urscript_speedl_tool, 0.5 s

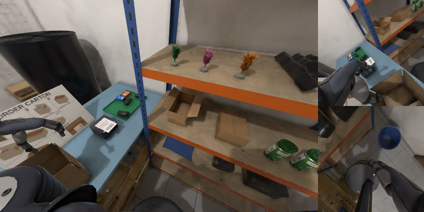R 376 590 -157, -83 47 29, 47 88 -8, 30, tips 56 104 74, 27 144 97, 4 153 102, -18 145 97, -40 122 85. L -433 385 210, 14 99 -10, -59 0 -80, 73, tips 16 -2 125, 21 -91 125, 4 -90 126, -13 -91 122, -27 -93 108. Base. Head 17 43. Camera 1401, 0 68 73, 100 0 0

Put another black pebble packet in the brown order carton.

speedl(in_tool([0.000, 0.000, 0.000, 0.00, 0.00, 0.00]), a=5) # right
rq_move(177) # right
set_thumb([0.000, 0.000, 0.000]) # right
set_index([0.000, 0.000, 0.000]) # right
set_middle([0.000, 0.000, 0.000]) # right
set_ring([0.000, 0.000, 0.000]) # right
set_little([0.000, 0.000, 0.000]) # right
speedl(in_tool([0.000, 0.000, 0.000, 0.00, 0.00, 0.00]), a=5) # left
rq_move(59) # left
set_thumb([0.000, 0.000, 0.000]) # left
set_index([0.000, 0.000, 0.000]) # left
set_middle([0.000, 0.000, 0.000]) # left
set_ring([0.000, 0.000, 0.000]) # left
set_little([0.000, 0.000, 0.000]) # left
set_base([0.216, 0.000, 0.000])
set_head([0.00, 0.00])
